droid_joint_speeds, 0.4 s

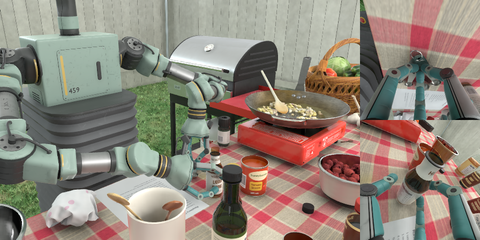R joints 68 19 -95 93 27 -22 146, 563 142 57, 43 81 -40, 88 -47 0, 56, tips 0 -60 146, 21 13 146, -20 12 145. L joints 45 53 -52 129 -148 115 66, 386 222 22, 7 -17 -98, 76 64 -6, 7, tips 0 11 147, 10 -6 146, -10 -6 147. Torso joints 286. Camera 1067 -430 517, -71 62 -35, 66 75 -1

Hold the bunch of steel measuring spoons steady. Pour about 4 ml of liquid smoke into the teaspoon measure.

[0.00, 0.00, 0.00, 0.00, 0.00, 0.00, 0.00, 0.70, 0.000, 0.059, 0.015, 0.000, 0.000, 0.000, -0.005, 0.000, 0.003, 0.00, 0.00, 0.00, 0.00, 0.00, 0.00, 0.00, 0.94, 0.000, 0.000, 0.000, 0.000, 0.000, 0.000, 0.000, 0.000, 0.000, 0.000]
